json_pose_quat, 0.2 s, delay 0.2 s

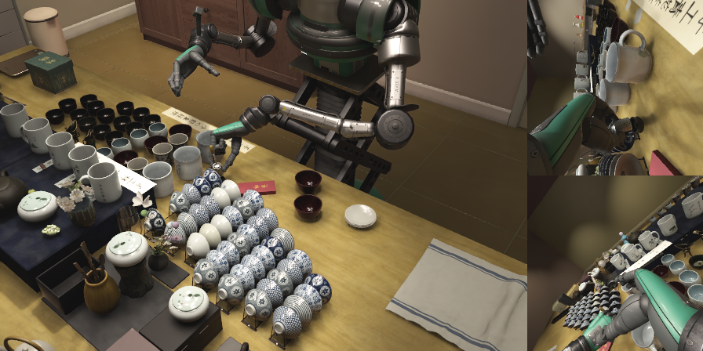R 437 -155 248, 31 92 -24, 93 -34 -11, 96, tips 15 -12 123, 21 106 124, 4 106 125, -13 107 122, -28 104 102. L 506 -7 62, 61 20 -76, -34 94 -3, 10, tips 16 -30 124, 15 -66 125, 6 -45 63, -11 -43 56, -22 -42 51. Camera 1222 896 920, -55 -56 -62, -70 72 -3
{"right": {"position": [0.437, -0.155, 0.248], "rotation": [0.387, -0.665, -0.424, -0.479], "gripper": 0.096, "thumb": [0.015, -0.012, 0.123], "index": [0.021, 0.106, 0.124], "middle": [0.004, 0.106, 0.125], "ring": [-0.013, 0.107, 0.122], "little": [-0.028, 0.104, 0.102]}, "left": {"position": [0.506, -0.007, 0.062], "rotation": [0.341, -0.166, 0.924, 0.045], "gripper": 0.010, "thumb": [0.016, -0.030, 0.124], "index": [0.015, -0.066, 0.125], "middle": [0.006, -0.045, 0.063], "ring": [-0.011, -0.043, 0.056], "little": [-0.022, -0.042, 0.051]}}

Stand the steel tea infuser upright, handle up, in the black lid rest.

{"left": {"position": [0.513, -0.004, 0.055], "rotation": [0.340, -0.170, 0.924, 0.043], "gripper": 0.000, "thumb": [0.017, -0.041, 0.121], "index": [0.017, -0.055, 0.122], "middle": [0.006, -0.044, 0.063], "little": [-0.021, -0.041, 0.051]}}
